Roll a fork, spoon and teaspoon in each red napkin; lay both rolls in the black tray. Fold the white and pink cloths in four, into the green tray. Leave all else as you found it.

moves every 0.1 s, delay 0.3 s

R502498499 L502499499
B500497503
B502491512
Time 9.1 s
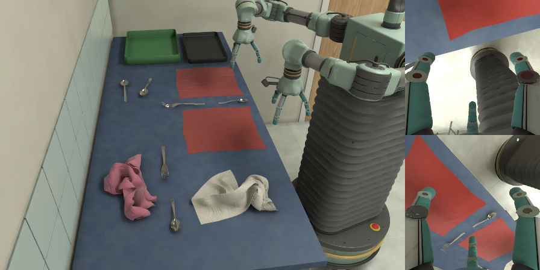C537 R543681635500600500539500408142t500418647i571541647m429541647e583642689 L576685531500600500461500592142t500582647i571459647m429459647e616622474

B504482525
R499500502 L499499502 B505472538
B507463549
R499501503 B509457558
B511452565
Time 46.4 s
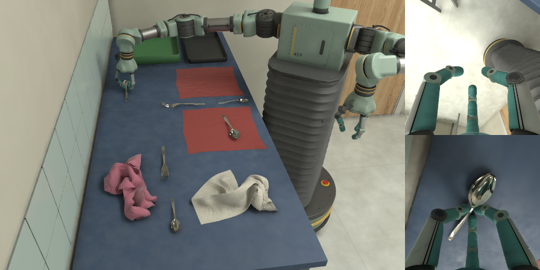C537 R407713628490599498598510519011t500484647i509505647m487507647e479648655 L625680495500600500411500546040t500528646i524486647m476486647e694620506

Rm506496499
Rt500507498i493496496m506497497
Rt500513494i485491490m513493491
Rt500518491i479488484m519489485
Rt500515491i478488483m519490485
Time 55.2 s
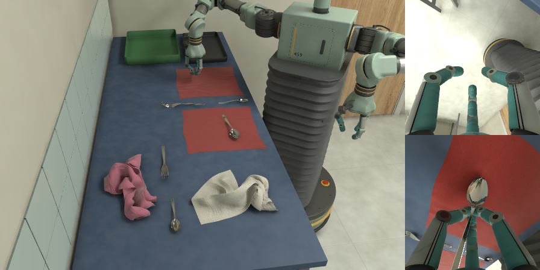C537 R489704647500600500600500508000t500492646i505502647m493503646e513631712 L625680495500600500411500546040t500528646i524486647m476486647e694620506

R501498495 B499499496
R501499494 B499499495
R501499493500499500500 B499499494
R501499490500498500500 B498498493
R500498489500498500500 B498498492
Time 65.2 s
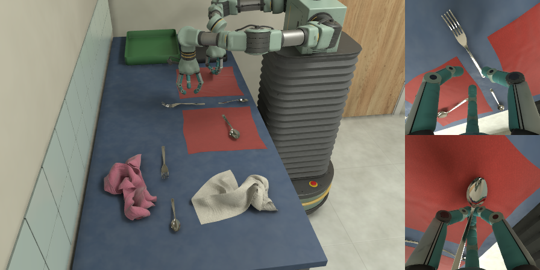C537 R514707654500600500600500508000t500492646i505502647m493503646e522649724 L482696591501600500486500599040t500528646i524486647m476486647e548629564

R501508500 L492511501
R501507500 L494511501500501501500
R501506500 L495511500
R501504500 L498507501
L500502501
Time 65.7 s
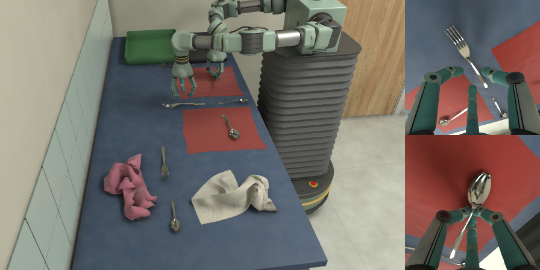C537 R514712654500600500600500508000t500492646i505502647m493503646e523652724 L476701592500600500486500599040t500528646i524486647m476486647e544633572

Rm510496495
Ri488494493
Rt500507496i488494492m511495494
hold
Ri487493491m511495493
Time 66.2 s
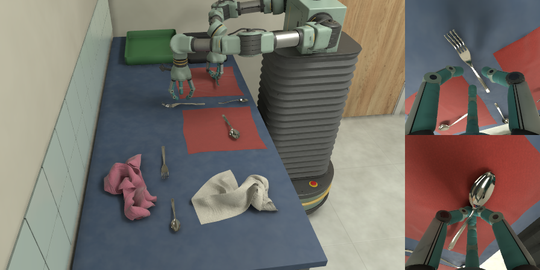C537 R514713654500600500600500508000t500492646i505502647m493503646e523654724 L474704592500600500487500599040t500528646i524486647m476486647e543635574

Rt500508496i486493491m512494493 L502498501
R501499502 L502498502
Ri486492491
Ri485492490m513494492
Rt500509495
Ri484492490m514494492
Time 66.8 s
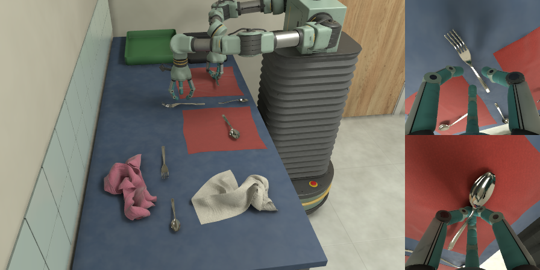C537 R514713654500600500600500508000t500492646i504502647m493503646e523654724 L474704592500600500487500599040t500528646i524486647m476486647e543635574

Rt500510495m514493491
Rt500506496i487493491m511495493 L502499501
Rt500494499i502502497m498503498 L502501500
Rt500480501i518511500m483511501 L502503500
R502498500t500477501i523515500m479514501 L502505500
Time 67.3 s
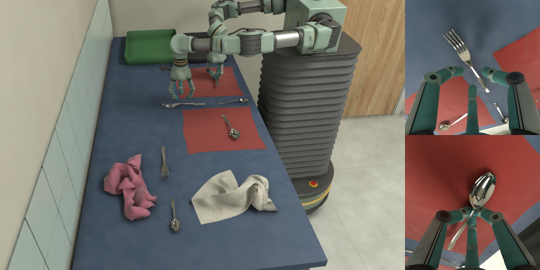C537 R514714654500600500600500508000t500492646i504502647m493502646e523654724 L474704592500600500487500599040t500528646i524486647m476486647e543635574

Rt500483501i520512501 L503506500
L503507499
R501498501m496502500 L502507499
L502508499
R502498501 L502509499
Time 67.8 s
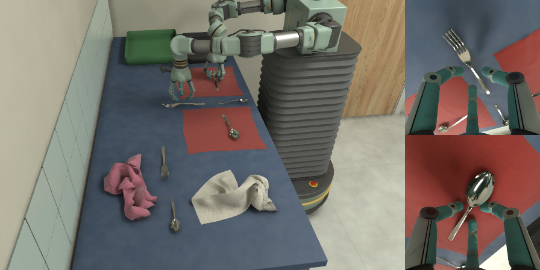C537 R515713654500600500600500508041t500470646i524514646m476514646e523654724 L474706592500600500487500599040t500528646i524486647m476486647e543637574

R502498501 L502509499
L502508499
L502506500
L502505500
R501498501 L502504500
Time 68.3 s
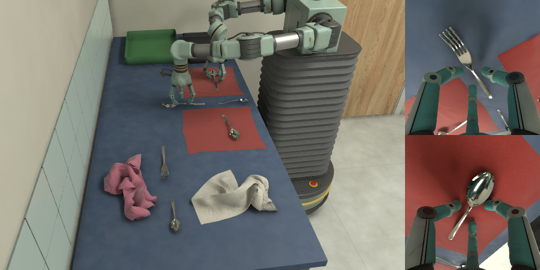C537 R515713654500600500600500508049t500467646i528516646m472516646e523654724 L475711591500600500487500599040t500528646i524486647m476486647e543639574

L502503500
hold
hold
hold
R502491500 Lt500496500i496502500m504502500
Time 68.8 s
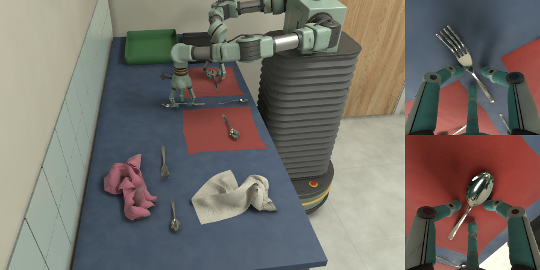C537 R515713654500600500600500508049t500467646i528516646m472516646e523653724 L475714591500600500487500599040t500528646i524486647m476486647e543641574

R503483500 Li495503500m505503500
R503476500 Lt500496500
R503475502 L502498501t500496500i495503500m505503500
R502476505 L502499502t500496500i495503500m505503500
R502477511 Lt500496500i495503500m505503500
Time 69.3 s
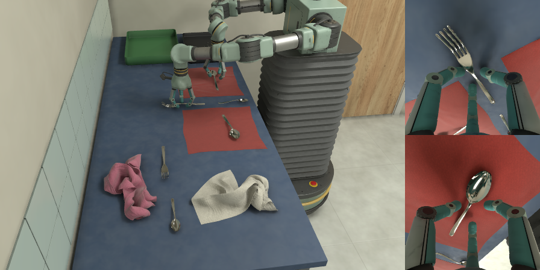C537 R515709654500600500600500508049t500467646i528516646m472516646e523652724 L475714591500600500487500599032t500524646i521488647m479488647e543641574

R502481520 L502499503t500496501i495503500m505503500
R502486529500499500500e503494525 Lt500496501i495503500m505503500
R502489537e506498535 L502498503t500495500i495503500m505503500
R502491542 Lt500494499i495503499m505503499
R501489545500499500500 L502498502t500494499i495503499m505503499
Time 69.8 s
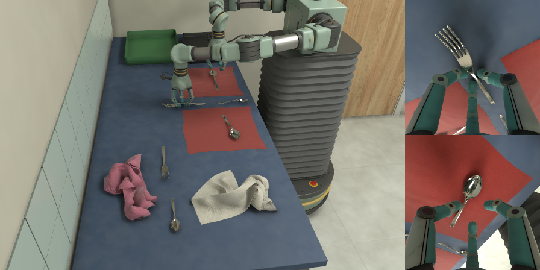C537 R516700659500600500600500508049t500467646i528516646m472516646e522645728 L475714591500600500487500599018t500518647i514492647m486492647e543642575

R502491546 Lt500499500i495503500m505503500
R502490547501498500500 L502499501i496503500
R502489546 Li495504499m505504499
R502490546 Lt500492497i494504496m506505496
R502490544500499500500 Lt500487494i489507491m512508491
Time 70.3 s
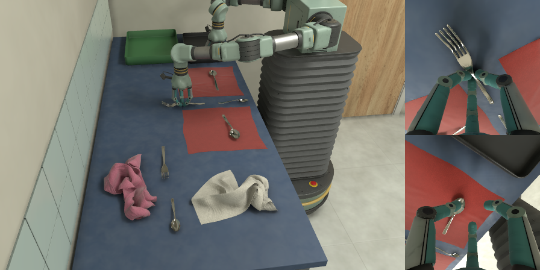C537 R516696679499600499600501510049t500467646i528516646m472516646e527642746 L475714592500600500487500599007t500515648i508495647m492494648e543641575

R502491541 Lt500484492i484509488m516510488
R502491538500499500500 Li485509489
R502492535 L502498500
R502492532
R502493528500499500500
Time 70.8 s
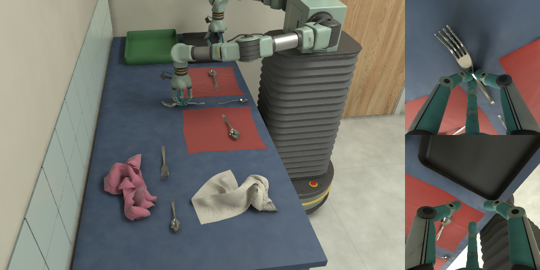C537 R516692699499600500599501511049t500467646i528516646m472516646e536639765 L475714592500600500487500599002t500514647i506496646m494496646e542641575

R501493525
R501494523
R501495520
R502496513
hold
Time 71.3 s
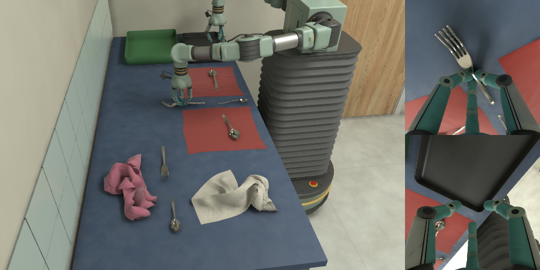C537 R517689713499600499599501513049t500467646i528516646m472516646e544636777 L475714592500600500487500599002t500513647i506496646m494496646e542641575

hold
hold
hold
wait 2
R501499498 L502498499
hold
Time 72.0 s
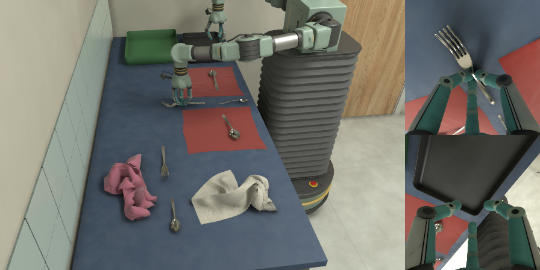C537 R517688717500600499599501513049t500467646i528516646m472516646e548635781 L474714592500600500487500599002t500513647i506496646m494496646e542641575

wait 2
L502496499
L502494499
L502491499
L503489500
L503487500
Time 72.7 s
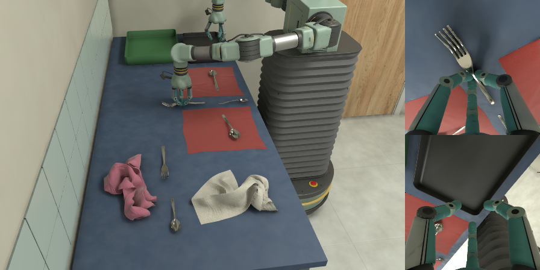C537 R517688717499600499599501513049t500467646i528516646m472516646e548636781 L474714592500600500487500599002t500513647i506496646m494496646e542641575

L502486500
L502487499
L502488500
L502490500
L502491500
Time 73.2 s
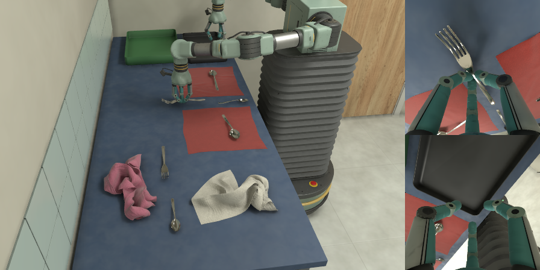C537 R517688717499600499599501513049t500467646i528516646m472516646e548636781 L475709592500600500487500599002t500513647i506496646m494496646e543638574

L502494499
L502496499
hold
hold
hold
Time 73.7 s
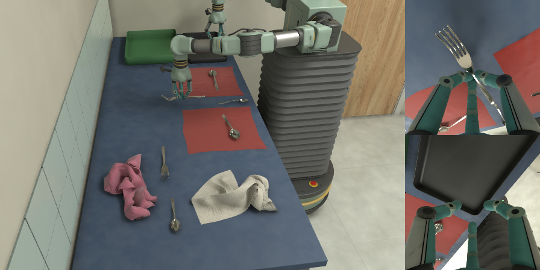C537 R517688717499600499599501513049t500467646i528516646m472516646e548636781 L475705592500600500487500599002t500513647i506496646m494496646e543636574

L505496505500503500500
L508492510500506500500
L510490513500508500500
L511490514500509500500
L511491514500510500500
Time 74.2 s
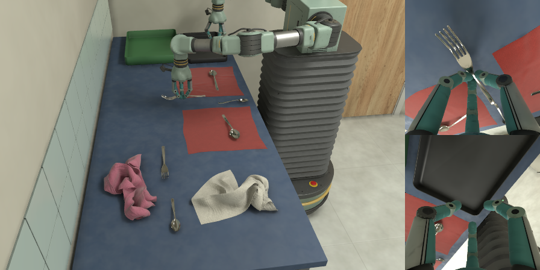C537 R517688717500600499599501513049t500467646i528516646m472516646e548636781 L475705593500600500489500599002t500513647i506496646m494496646e543636574

L511491515500510500500
L511493515500511500500
L512495515500512500500
L512497516500513500500
L513498516500513500500
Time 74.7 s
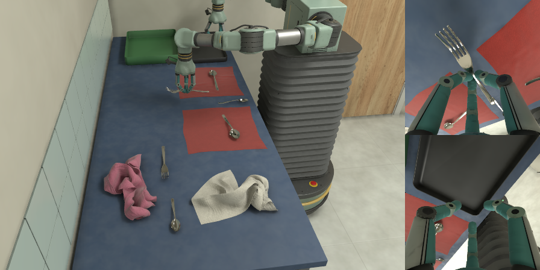C537 R517688717499600499599501513049t500467646i528516646m472516646e548636781 L479701600500600500504500600002t500513647i506496646m494496646e544632572

L513498518501514500500
L514499518501516500500
L514499520500517500500
L515499521500517500500
L516498522500518500500
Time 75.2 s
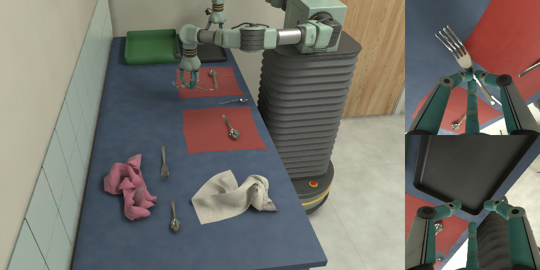C537 R517688717500600499599501513049t500467646i528516646m472516646e548636781 L484700608500600500526500597002t500513647i506496646m494496646e545630571

L516499522500519500500
L516499523500519500500
L516499524500519500500
L517498524501520500500
L517498524501520499500e496501510
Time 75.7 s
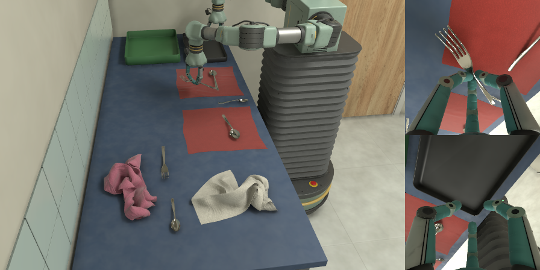C537 R517688717499600499599501513049t500467646i528516646m472516646e548636781 L491700618500600500552501585002t500513647i506496646m494496646e544628572

L517498523500519499500e496504510
R502498499 L516499523500519500500e496501511
L516499522500519500500e496500511
L515498521500518500500
L515499520500517500500
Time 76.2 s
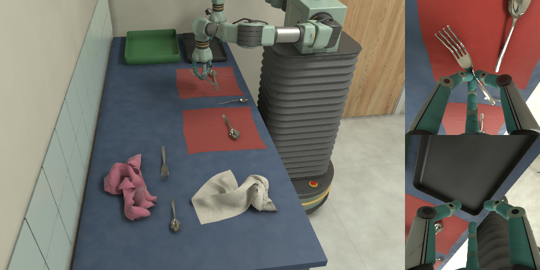C537 R517688717499600499599501513049t500467646i528516646m472516646e548636780 L498700629500600500576500565002t500513647i506496646m494496646e543628576

L514499520500516500500
L513499518501515500500
L513499517501515500500
L512498516500514500500
L512499515500513500500
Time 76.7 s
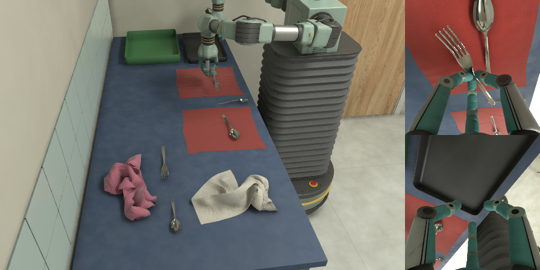C537 R517688717499600499599501513049t500467646i528516646m472516646e548636780 L504700639500600499591500542002t500513647i506496646m494496646e541627581

L510499514500511500500
L510500513500510500500
L509503511500508500500
L508507509500507500500
L507512508
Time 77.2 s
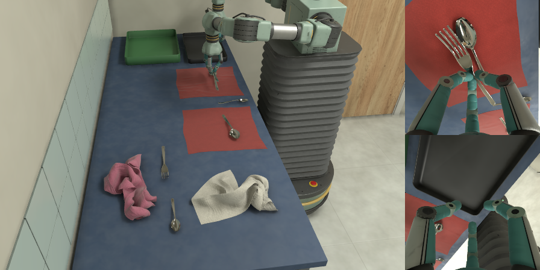C537 R517688717499600499599501513049t500467646i528516646m472516646e548636780 L509700647500600500598500522002t500513647i506496646m494496646e540626585

L506514508501503500500
L504510505
L503504502
hold
L502499499
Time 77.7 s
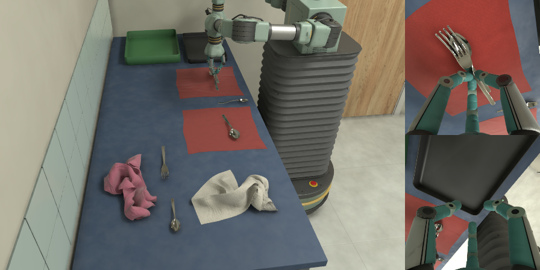C537 R517688717500600499599501513049t500467646i528516646m472516646e548636780 L512706652500600500599500513002t500513647i506496646m494496646e539629589

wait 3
L500499499
L500499498
hold
hold
L501501499
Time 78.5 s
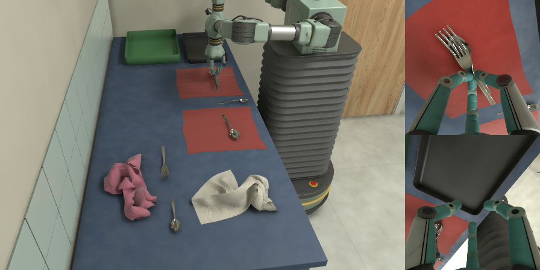C537 R517688717499600499599501513049t500467646i528516646m472516646e548636780 L512706652500600500599500513002t500513647i506496646m494496646e539629589

L501503498
L500506497
L500507496
L500507496
L500505497
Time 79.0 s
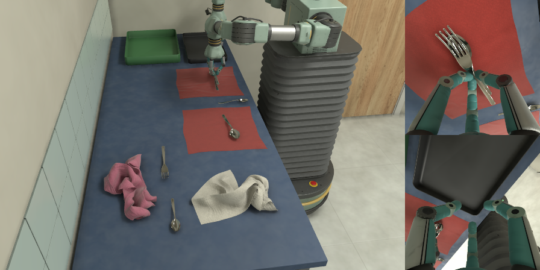C537 R517688717499600499599501513049t500467646i528516646m472516646e548636780 L512707651500600500599500513002t500513647i506496646m494496646e539630588

L500503498
hold
hold
L502498499
hold
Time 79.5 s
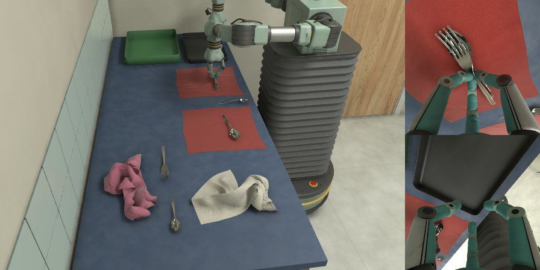C537 R517688717499600499599501513049t500467646i528516646m472516646e548636780 L511710650500600500599500513002t500513647i506496646m494496646e539632588

Lt500489495i489507493m511507493
Lt500496499i496502498m504503498
Lt500501500i501500500m499500500
L501499499t500502500i502499500m498499500
Lt500503499i503499499m497499499
Lt500503499i503498499m497498499
Lt500511499i512493500m488493500
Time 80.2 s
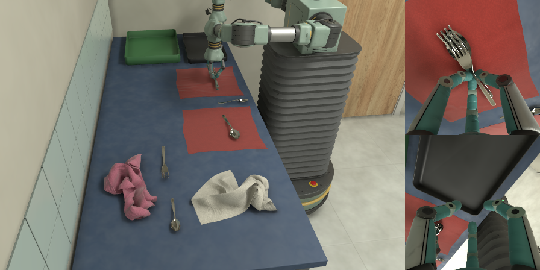C537 R517688717499600499599501513049t500467646i528516646m472516646e548636780 L511710650500600500599500513005t500515648i507495646m493495647e539632588

Lt500512500i515492501m485492501
Lt500508500
Lt500502500
Li503498500m497499500
hold
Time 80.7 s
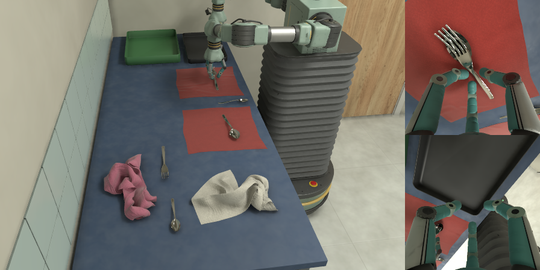C537 R517688717499600499599501513049t500467646i528516646m472516646e548636780 L511710650500600500599500513027t500526647i517490646m483489646e539632588

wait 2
L501489499
L501480499
L501474499
L503476498500499500500
L503480496500497500500
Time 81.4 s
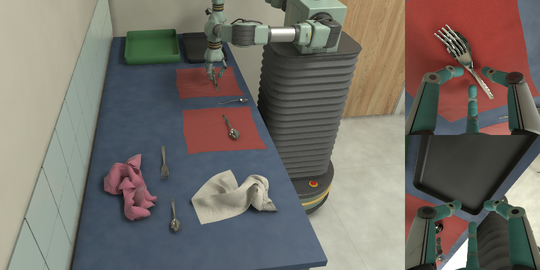C537 R517688717499600499599501513049t500467646i528516646m472516646e548636780 L511710650500600500599500513039t500528647i524486646m476486647e539632588

L504484494500494500500
L505490491500492500500
L506495488500490500500
L507498485500488500500
L508499484500487500500
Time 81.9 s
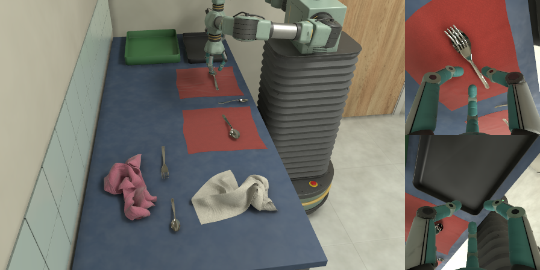C537 R517688717499600499599501513049t500467646i528516646m472516646e548636780 L512700649500600500599500517039t500528647i524486646m476486647e540625586

L508499483500485500500
L509499482500485500500
L509499481500484500500
L510499480500483500500
L510499479500482500500
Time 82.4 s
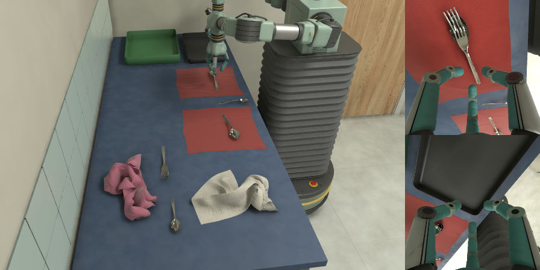C537 R517688717499600499599501513049t500467646i528516646m472516646e548636780 L514699643500600500594500535039t500528647i524486646m476486647e542625580

L510499478500481500500
L510499478500481500500
L511499478500481500500
L511499478500480500500
L511499477500480500500e511507479
